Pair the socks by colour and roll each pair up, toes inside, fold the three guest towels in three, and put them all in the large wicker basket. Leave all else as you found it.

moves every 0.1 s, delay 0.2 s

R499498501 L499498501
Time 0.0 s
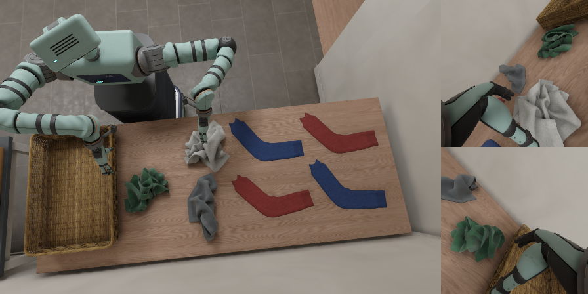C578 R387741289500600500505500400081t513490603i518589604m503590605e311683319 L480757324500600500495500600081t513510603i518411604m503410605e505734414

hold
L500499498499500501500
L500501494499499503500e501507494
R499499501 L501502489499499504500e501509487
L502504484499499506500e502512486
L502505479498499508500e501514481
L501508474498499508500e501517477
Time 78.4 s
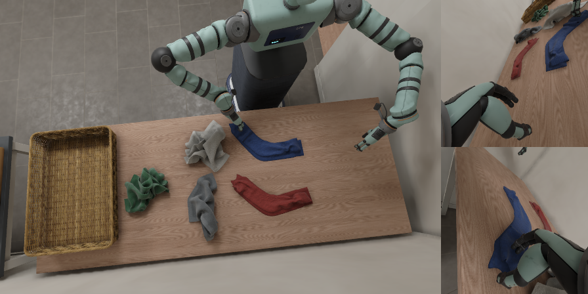C578 R518790343500600500565500424049t513508604i518570605m503570606e446701379 L653757313499600500560501580046t513490605i518431606m503431606e689718401

hold
hold
R500500501
hold
hold
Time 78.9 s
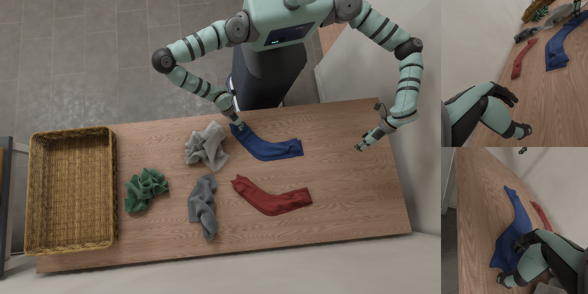C578 R518791343500600500565500424049t513508604i518570605m503570606e446702378 L653757313499600500560501580046t513490605i518431606m503431606e689718401

R500499501t500503500i500499500m500499500
R500500501t500508500i500496500m500497499
Rt500501500i500499500m500499500
R500500501t500507500i500495500m500497500
R500501501t500501500i500498500
Rt500503500i500497500m500499500
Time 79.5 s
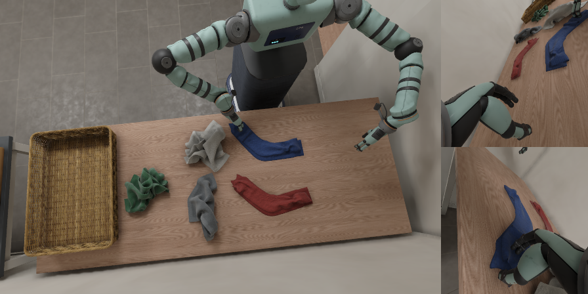C578 R518791343500600500565500424043t513512604i518568605m503569605e446702378 L653757313499600500560501580046t513490605i518431606m503431606e689718401

Rt501510498i500492499m500496499
Rt500501500i500498500m500499500
Rt500506499i500495499m500497499
Rt499496501i500500501m500499501
Ri500499500m500497500
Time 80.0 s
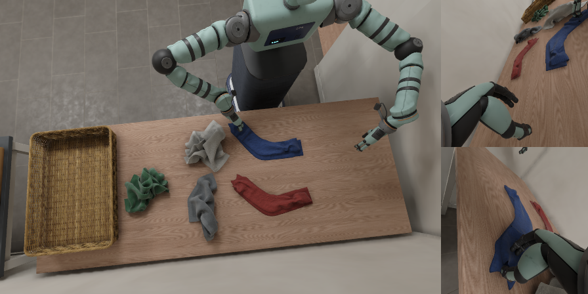C578 R518791343500600499565499424034t513517604i518563605m503565605e446702378 L653757313499600500560501580046t513490605i518431606m503431606e689718401

R500501502m500498501
Rt500500501i500498500m500496500
R499500501t501508499i500495499m500499500
Rt500503500i500498500m500498500
Rt500504499m500499500
Rt500509498i500494499m500496500
Rt501516496i500489498m500494499
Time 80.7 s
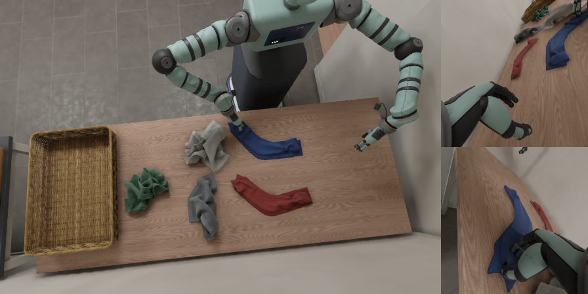C578 R518791343500600499565499424028t513520604i518561605m503562605e446702378 L653757313499600500560501580046t513490605i518431606m503431606e689718401

Rt502518494i500487497m500493498
Rt501514495i499490497m500494498
Rt501509497i499493498m500495499
R500500501
Rt500504499
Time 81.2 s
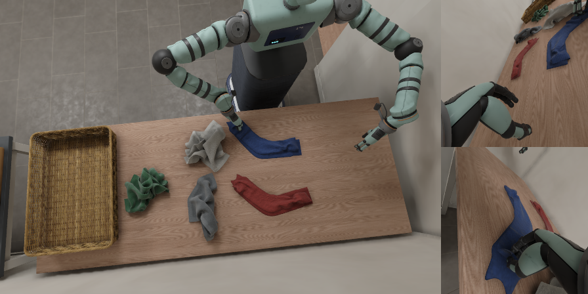C578 R518792343500600500565500424001t514538600i517550603m503553603e446703378 L653757313499600500560501580046t513490605i518431606m503431606e689718401

R500500501t500501500i500496500m500499501
Rt500498501i500498500m500500501
Rt499496502i500500501
R500501501t499496502m500500501
Rt499495502i501502501m500501501
hold
Rt500495501i501503501m500501501
Rt500496501i500504501m500503501
Rt500503500i500500501m500501501
Rt501511497i500496499m500498500
R500500501t502518493i500492497m500496499
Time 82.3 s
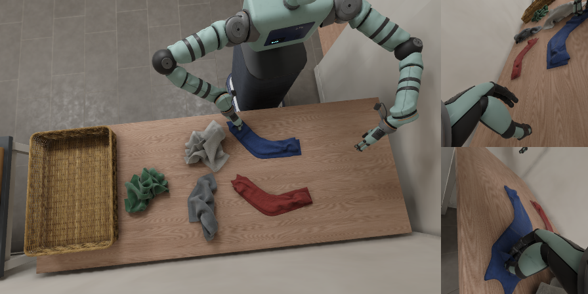C578 R518792343500600500565500424009t513529603i517549604m503552604e446703378 L653757313499600500560501580046t513490605i518431606m503431606e689718401

Ri500492497m500496499
Rm500496499
hold
R499501502i499492497
Rt502512495i499491497
R500500501
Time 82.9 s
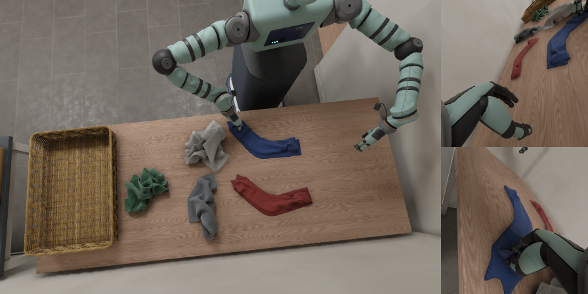C578 R518792343500600500565500424000t513537602i518548604m503549603e446703378 L653757313499600500560501580046t513490605i518431606m503431606e689718401

hold
hold
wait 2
R500498500502500502500m501497500
R501495499504500503500
R502493498506500505500t502513495i499490497m500497499
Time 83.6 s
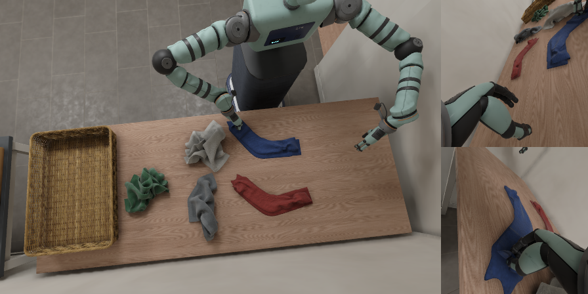C578 R518791343499600501565501424000t513537602i518548604m503549604e447702377 L653757313499600500560501580046t513490605i518431606m503431606e689718401

R503491497507500507500
R504491497508500508500i499490496m500497498
R504492496509500508500t502514494i500489496m500496499
R504494496510500508500
R505495496510500508500
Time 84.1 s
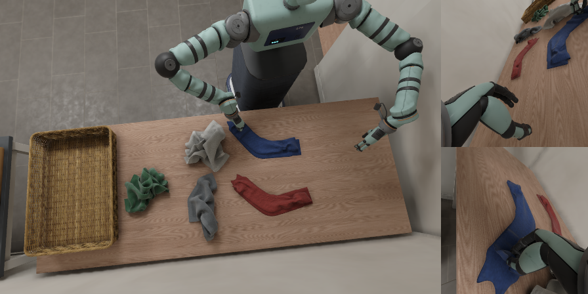C578 R519788341487598515564520426000t513537602i517548605m503548604e452699371 L653757313499600500560501580046t513490605i518431606m503431606e689718401

R505496495511500509500i499489495
R505496495511500509500t502514494
R504497497508500508500i498489495
R503498498506500506500
Rm501496498
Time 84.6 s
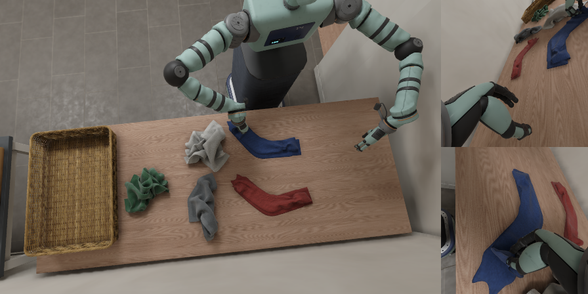C578 R521786339471590533559544432000t512538602i518548605m503548604e461696361 L653757313499600500560500580046t513490605i518431606m503431606e689718401

hold
hold
hold
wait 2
R499500501
hold
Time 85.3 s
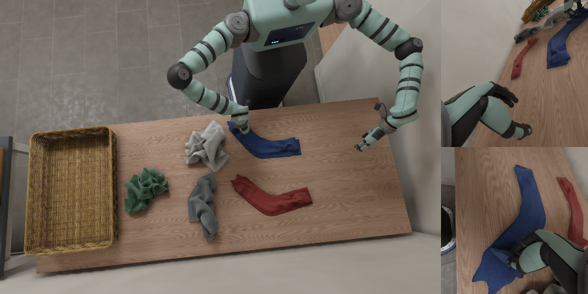C578 R522786339469588535558547433000t512538602i517548605m504548604e463696360 L653757313499600500560501580046t513490605i518431606m503431606e689718401

hold
R500498501
R500498500501500500500
R501498499502500502500
R503499498504500504500
R505499497507500506500
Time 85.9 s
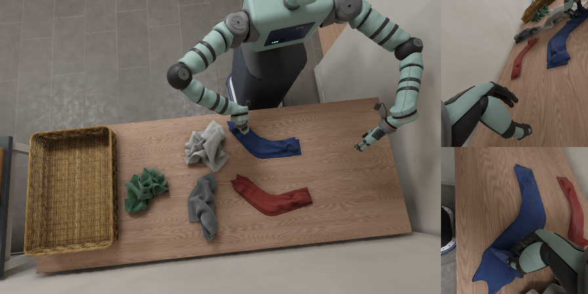C578 R522786339469588536557548434000t512538602i517548605m504548604e463696359 L653757313499600500560501580046t513490605i518431606m503431606e689718401

R505499495510500508500
R505499495510500509500
R505499496510500509500e527500483
R505499496510500508500e528501484
R505500495510500508500
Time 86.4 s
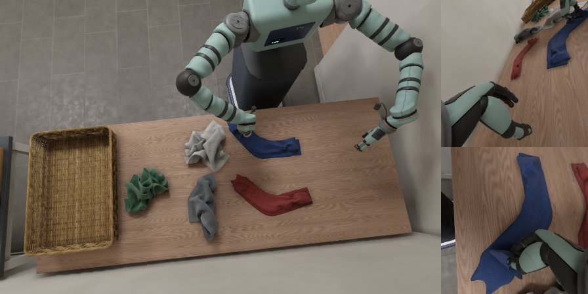C578 R524786336457576549549565443000t512538602i517548605m504548604e475696351 L653757313499600500560500580046t513490605i518431606m503431606e689718401

R504502495510500509500
R504504496509500509500
R503505498508500507500
R502504499506500505500
hold
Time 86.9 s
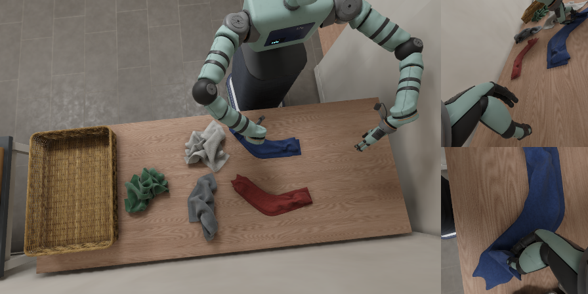C578 R526787334446557562537582457000t512538603i517548605m504548604e489700344 L653757313499600500560501580046t513490605i518431606m503431606e689718401

hold
hold
Rt503512495i500490496
R498499502t502511496m500497499
R498498502t502506498i500493498m500498500
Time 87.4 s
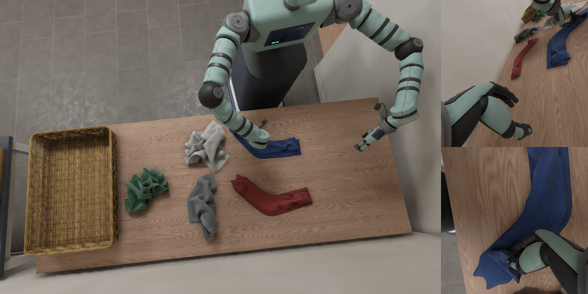C578 R526788334445553564535585460000t512538603i517548605m504548604e490701344 L653757313499600500560501580046t513490605i518431606m503431606e689718401

R498498502t501497500i500499499m500501500
R498497502t501489502i501504501m500504501
R498497502t501491502i501503501m500502501
R499497502t500488502i501507501m500506501
R500496501t500495500i500503500m500504500
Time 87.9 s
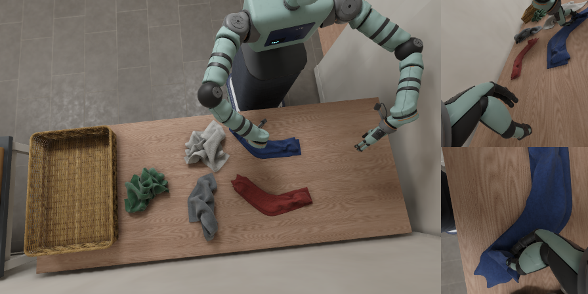C578 R526788334445553564535585460005t513532604i517549605m504550605e489700344 L653757313499600500560501580046t513490605i518431606m503431606e689718401

R500495500499499499500t500495500i500504500m500505500
R500495500t500499500i500501500m500501500
R502494499498500499500t500498500i500502500m500502500
R503493497497500498500t500498500i500502500
R504492495497500497500
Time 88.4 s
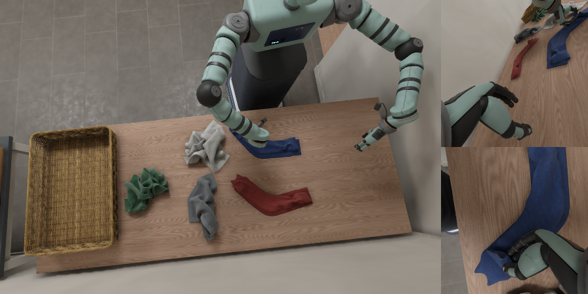C578 R526786334445554563536584459018t513524605i518554606m504555605e489698345 L653757313499600500560501580046t513490605i518431606m503431606e689718401

R505492495496500497500
R504493496496500497500
R503494497498500497500
R501496498499500499500
hold
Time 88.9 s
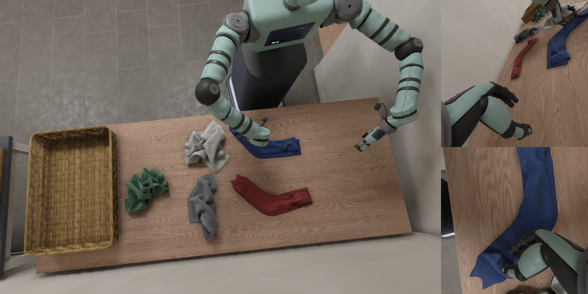C578 R529783331448561560540579454021t513522605i518556606m504556605e487697345 L653757313499600500560501580046t513490605i518431606m503431606e689718401

hold
hold
R497497504497500498500m500501500
R494495507495500495500t500499500i500501500m500502500
R492494510493501493500
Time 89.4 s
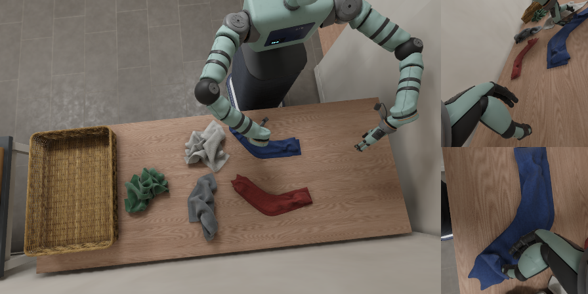C578 R528782331449563558541577452021t513522605i518556606m504556605e486696346 L653757313499600500560501580046t513490605i518431606m503431606e689718401

R490493512491501492500t500498500i500502500m500502500
R489493512490500491500t500498500
R489494512489500491500t500498500i500502500
R490495512490500491500m500501500
R490496512490500491500t500498500i500502500m500502500
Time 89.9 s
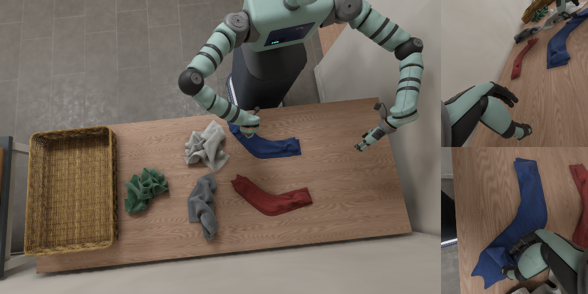C578 R524780336460580545552560440025t512520605i518558606m504559605e470692355 L653757313499600500560501580046t513490605i518431606m503431606e689718401

R491497511490500491500
R491497511490500491500t500498500
R491497510490500491500
R492498510489501491500i500501500m500501500
R493500510489501491500
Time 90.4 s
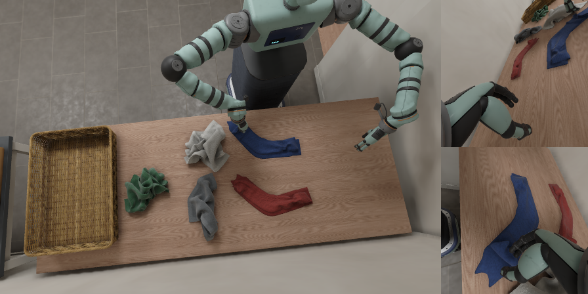C578 R519779341476593528561537430029t512518604i518560606m504561605e455693368 L653757313499600500560501580046t513490605i518431606m503431606e689719401

R493501509489500490500t501498500i500501500m500501500
R493503509488500490500m500501500
R493504509488500490500i500501500
R493505508489500491500t500499500
R494505507490500492500
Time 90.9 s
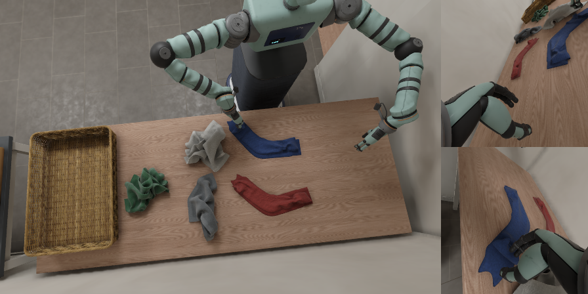C578 R516781345494600507565509424032t513517604i518561606m503562605e445694383 L653757313499600500560501580046t513490605i518431606m503431606e689719401

R496506505492499493500
R497507505494499495500
R498510504495500497500
R498511503496500497500
R499509502497500498500
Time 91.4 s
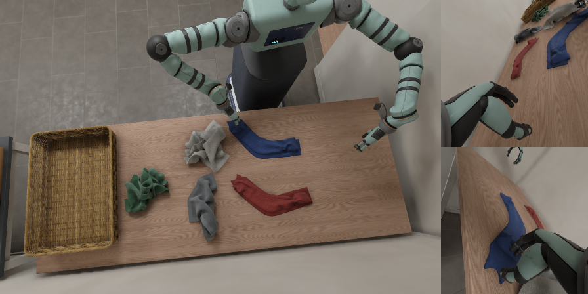C578 R514786347506600493565491424033t513516604i518562606m503562605e443697387 L653757313499600500560501580046t513490605i518431606m503431606e689719401

R499506502498500499500
R500503502
hold
hold
hold
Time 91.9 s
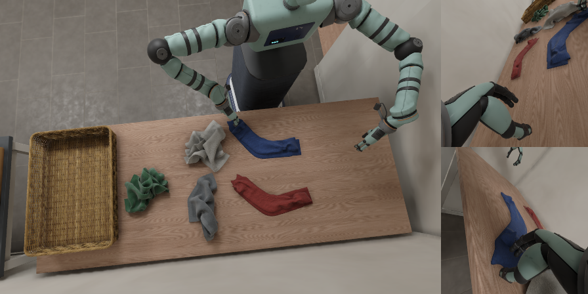C578 R514789348508599491564487425033t513516604i518562606m503562605e443699387 L653757313499600500560501580046t513490605i518431606m503431606e689719401

R500500500
R500502500500499500500
R500503500
R499504500
R499503501
R500501501
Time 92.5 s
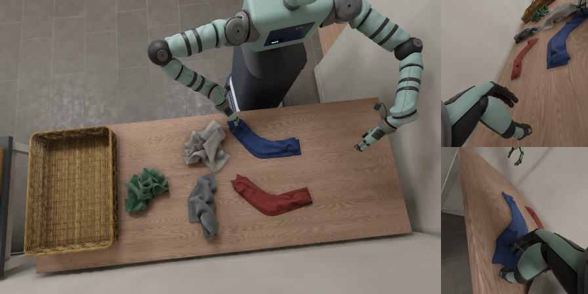C578 R514791347508599491565488425033t513516604i518562606m503562605e443700385 L653757313499600500560500580046t513490605i518431606m503431606e689719401

Rt500502500i500497500m500499500
R501500500499500500500t501507499i499494499m500497499
R501500499t501512498i499491498m500496499
R501500499499500499500t502519496i499488497m500493498
R501499499t501514497
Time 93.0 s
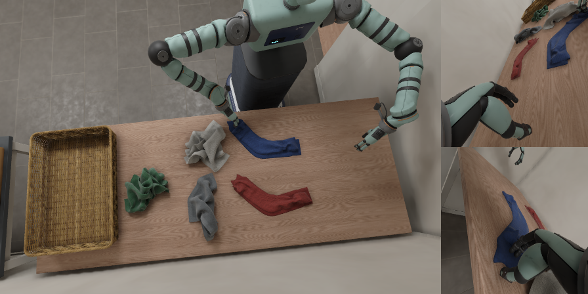C578 R514791347508599490565487425024t513521604i517557605m504560605e443701385 L653757313499600500560501580046t513490605i518431606m503431606e689719401

R501498500498500499500t501512496i500492498m500494499
Rt500509497i500493498m500494499
R501499501499500499500t500506498i500495499
R501500500499500499500t498488505i501507503m500502502
R501501499499500499500t499491504i500505502m500503502
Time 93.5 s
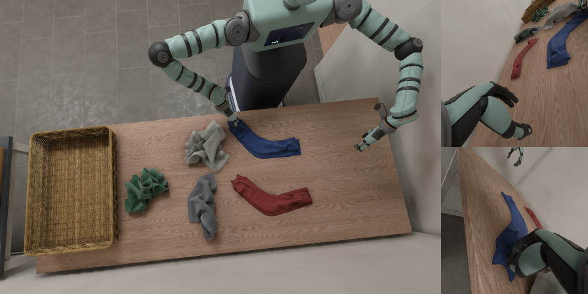C578 R514792347510599488565485426000t514538600i517546602m504551603e443701385 L653757313499600500560501580046t513490605i518431606m503431606e689719401

R501500499499500499500t500498502i500500501m500500501
R500500500499500499500t500496502i500502501m500501501
R500500500t500503499i500497499m500498499
R501500500499500499500t501510496i500493497m500496498
R501500499t502515494i500489496m500494498
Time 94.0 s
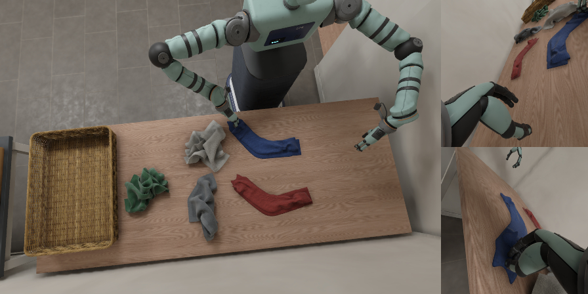C578 R515792346512598487565482426006t513533603i517550605m503553605e443702385 L653757313499600500560501580046t513490605i518431606m503431606e689719401

R501499499499500499500
R501499500498501499500
Ri499492497m500498499
R501499501t502508497
Rm500498500
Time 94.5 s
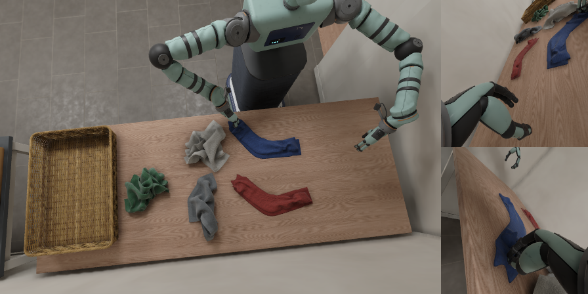C578 R515792345513598484564480426000t513540601i518546604m503547603e443703384 L653757313499600500560501580046t513490605i518431606m503431606e689719401

R500499500t502509496i499491497
Rm500498500
Rm500498499
Rt502510496i499490496m500498499
hold
Rt502509496i500491496
R500497500501500501500t502508497
R501495500503500502500t502506497i500492497m500499500
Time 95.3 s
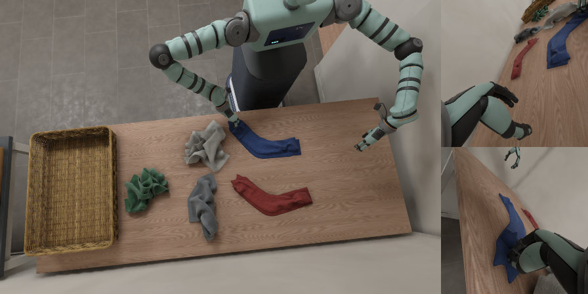C578 R516792345513598484564480426000t512541601i517546604m503545603e443703384 L653757313499600500560501580046t513490605i518431606m503431606e689719401

R502494500504499503500t501499500i499497499m500501501
R502494500504499503500t501489503i500505501m500506502
R501496500503500503500t501486503i500506501m500507502
R501498500503500503500t500487502i500507501m500507501
R502499500502500502500t500491501i500506500m500505500
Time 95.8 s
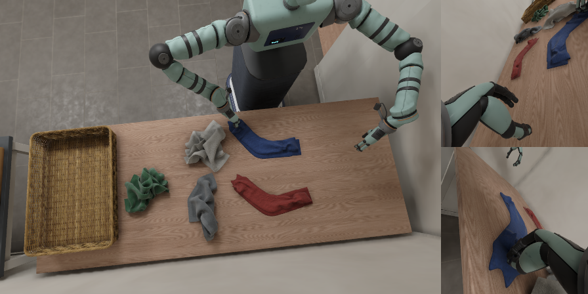C578 R516790345509599490565487425000t513536603i518547605m503548604e444701383 L653757313499600500560500580046t513490605i518431606m503431606e689719401

R501499500502500502500t500494500i500504500m500504500
R501499500502500502500t500495500i500505500m500504500
R501498499502500502500t500495500i500505500m500504500
R501498499t500495500i500505500m500505500
R501499500501500501500t500495500i500504500m500505500
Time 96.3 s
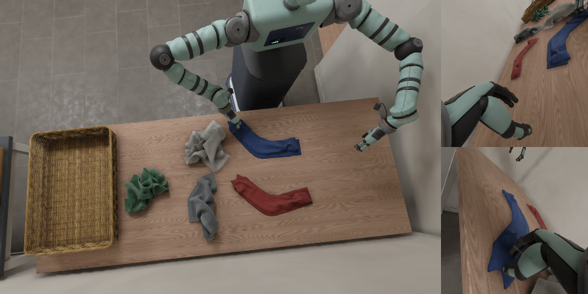C578 R517791344505600495566493425020t513523604i518556605m503556605e445701381 L653757313499600500560500580046t513490605i518431606m503431606e689719401

R501499500502500501500t500495500i500505500m500505500
R501499500t500495500i500504500m500504500
R501499499500500501500t500495500i500505500m500504500
R501499500500500501500t500495500i500504500m500504500
hold
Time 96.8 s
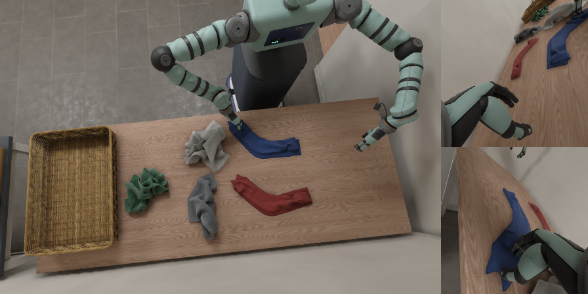C578 R517791344503600497566496425034t512516604i518563605m503563605e446701379 L653757313499600500560501580046t513490605i518431606m503431606e689719401

R500499500i500502500m500502500
hold
hold
hold
R500499501
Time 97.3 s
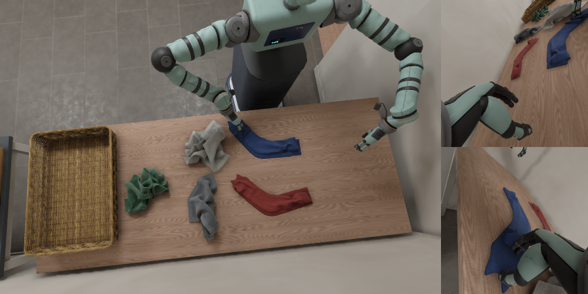C578 R517791343502600498566497425042t512512604i518566605m503566605e446701379 L653757313499600500560501580046t513490605i518431606m503431606e689719401

R500501501
R500503501
R500503501
R500502501
R500502501
hold
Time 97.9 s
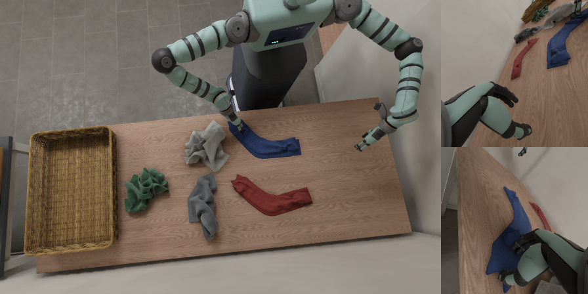C578 R517792343502600498566497425042t512512604i518566605m503566605e446702378 L653757313499600500560501580046t513490605i518431606m503431606e689719401

Rt501500501
R500501501m501501501
hold
Rt501504500i500498500m500499500
R500501501t501511498i500493499m500497499
Rt502518497i499489499m500494499
R500500501t502519496i499489498m500494499
Rt501515496i500490498m500493499
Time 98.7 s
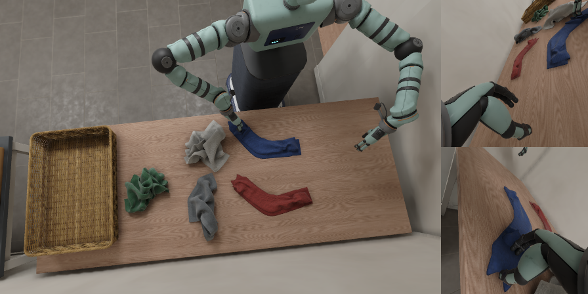C578 R517792343502600498566497425031t513519604i518561605m504564604e446702378 L653757313499600500560501580046t513490605i518431606m503431606e689719401

R499500501t500505499i500494499m500495500
R499500501t500498501i500499500
R500501501t500495503i500501501
Rt500494502i500502501
Rt499495502m500500501
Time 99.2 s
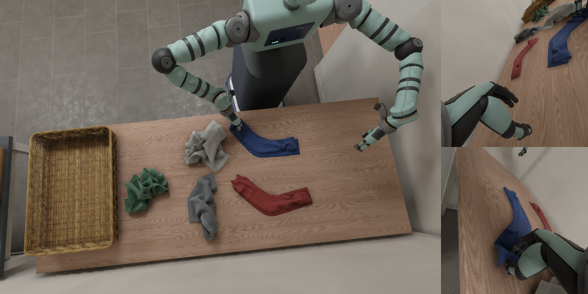C578 R517792343502600497566496425013t514530602i517553603m504557604e446702378 L653757313499600500560501580046t513490605i518431606m503431606e689719401

Ri500502501
R499502501
Rt499497501i500502501
Rt499494501i500504501m500502501
Rt499492501i500506501m500503501
Rt499491501i500507501m500504501
R499502501t499490501i500507501m500504501
Rt500490501i501507501m500504501
R500502501t500491501i501506501m500504501
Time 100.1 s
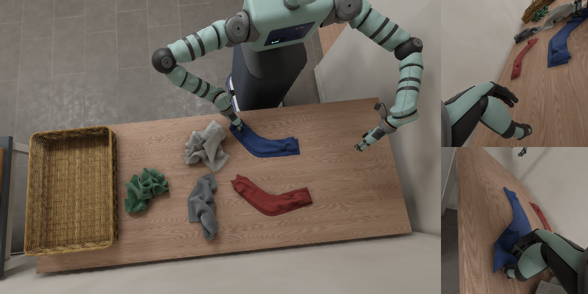C578 R517792343502600497566496425023t513523604i517558605m503559605e446702378 L653757313499600500560501580046t513490605i518431606m503431606e689719401

Rt500491501i501506501m500504501
R499501501t500500501i500501500m500501500
Rt501509499i500495499m500497500
R499502501t501517496i499489498m500494499
Rt502521494i499487497m500493498
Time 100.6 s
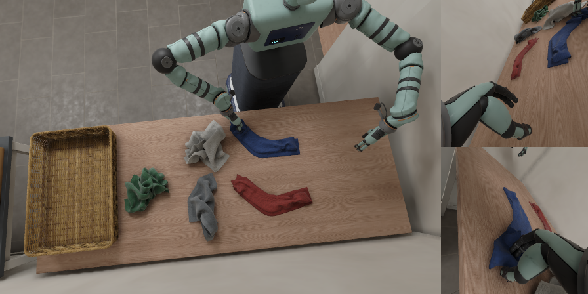C578 R517792343502600498566497425030t513519604i518561605m504561605e446702378 L653757313499600500560501580046t513490605i518431606m503431606e689719401

R500501501t501517495i499490498m500494499
Rt501509497m500496499
R500501502t500502500m500497500
Rt500498501i500499500m500499500
R499501501t499496502i501500501m500500501
